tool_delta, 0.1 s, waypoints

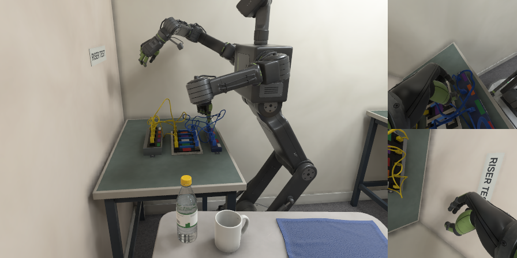R -240 148 1382, -37 69 62, -69 25 -68, 29, tips 15 25 125, 24 68 126, 6 69 126, -10 40 66, -21 39 60. L 76 445 1341, 9 100 1, 10 1 -100, 9, tips 15 -29 125, 15 -64 125, 6 -43 74, -10 -40 67, -22 -39 60. Base. Camera 553, 0 35 94, 100 1 0

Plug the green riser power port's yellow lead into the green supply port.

R500501500500500498501t500500500i500500500r500500500l500500500 L499500513500500500499t500500500i500499500m500500500r500500500l500500500 B500500500
